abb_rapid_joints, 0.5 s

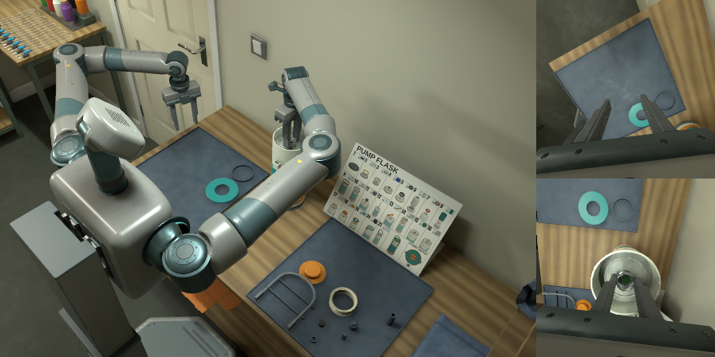R joints 99 8 -95 67 99 -90 -30, 705 6 304, 0 0 -100, 100 -3 0, 37. L joints 102 64 -103 112 94 -86 120, 540 386 257, 0 0 -100, 95 -31 0, 64. Torso joints 783. Base. Camera -221 -744 1393, 50 46 -73, 69 -72 1
T_ROB_R: MoveAbsJ [98.6,7.8,-94.8,66.5,98.9,-89.9,-30.0], vmax, fine, tool0;
T_ROB_R: g_MoveTo 36.7;
T_ROB_L: MoveAbsJ [102.5,63.9,-103.1,112.2,94.1,-86.2,119.7], vmax, fine, tool0;
T_ROB_L: g_MoveTo 64.0;
Set_torso [783.3];
Set_base [0.0,0.0,0.0];

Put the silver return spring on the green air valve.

T_ROB_R: MoveAbsJ [98.4,7.8,-94.9,66.5,98.8,-89.8,-30.0], vmax, fine, tool0;
T_ROB_R: g_MoveTo 49.7;
Set_base [-0.1,0.0,0.0];
